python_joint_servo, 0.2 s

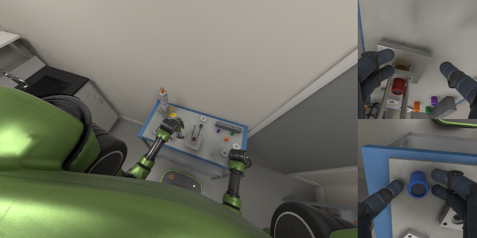R joints 1 -20 109 -40 -82 -98, 347 -297 35, 1 0 -100, -18 98 0, 35, tips 0 -27 145, 12 26 146, -12 25 147. L joints -10 -17 117 0 -57 -152, 426 118 103, 6 -31 -95, 98 19 0, 58, tips 0 38 145, 12 -37 147, -12 -37 146. Torso joints 772. Base. Camera 93 23 910, 46 17 -87, 34 -94 0
right.servo_j([0.022, -0.341, 1.906, -0.692, -1.433, -1.717])
right.gripper.move(0.035)
right.move_thumb(0.000, -0.027, 0.145)
right.move_index(0.012, 0.026, 0.146)
right.move_middle(-0.012, 0.025, 0.147)
left.servo_j([-0.174, -0.304, 2.045, -0.003, -0.988, -2.656])
left.gripper.move(0.058)
left.move_thumb(0.000, 0.038, 0.145)
left.move_index(0.012, -0.037, 0.147)
left.move_middle(-0.012, -0.037, 0.146)
torso.move(0.772)
base.move(0.000, 0.000, 0.000)

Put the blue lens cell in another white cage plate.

right.servo_j([0.022, -0.342, 1.903, -0.692, -1.430, -1.714])
right.move_middle(-0.012, 0.026, 0.147)
left.servo_j([-0.091, -0.292, 2.067, -0.008, -1.019, -2.666])
left.move_thumb(0.000, 0.037, 0.145)
